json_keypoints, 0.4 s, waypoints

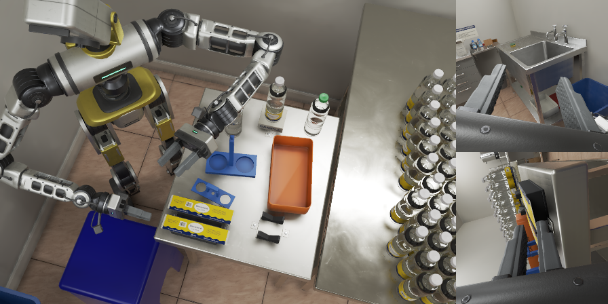R 446 -103 40, 69 70 -18, -12 -13 -98, 13. L 468 12 357, 34 -94 0, -85 -31 -42, 60. Base. Camera 931 -81 1393, -37 21 -90, 49 87 0
{"right": {"points": [363.0, -186.8, 61.2, 448.0, -100.6, 56.3, 444.0, -104.8, 23.9]}, "left": {"points": [426.7, 124.6, 357.1, 433.8, -0.6, 340.4, 501.8, 24.2, 374.0]}, "base": [0.0, 0.0, 0.000]}

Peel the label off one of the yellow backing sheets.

{"right": {"points": [392.1, -155.4, 51.4, 477.0, -69.2, 46.1, 473.1, -73.3, 14.5]}, "left": {"points": [426.8, 124.5, 357.1, 433.8, -0.6, 340.3, 501.7, 24.1, 373.9]}, "base": [-0.3, 0.0, 0.000]}
